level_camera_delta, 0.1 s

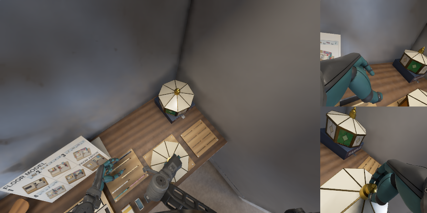R 62 784 -23, 3 100 3, 74 -4 67, 18, tips 12 30 124, 24 64 125, 6 62 124, -10 40 59. L -219 751 -43, 66 67 35, 47 0 -88, 32, tips 15 -14 124, 15 -79 126, 6 -44 74, -10 -40 66. Base. Head -7 69. Camera 1738, 0 93 36, 100 0 0

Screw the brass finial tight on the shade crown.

R498499502500543499503t500498500i500504500m500503500r500500502 L500500501500500500501t500500500i500500500m500500500r500500500
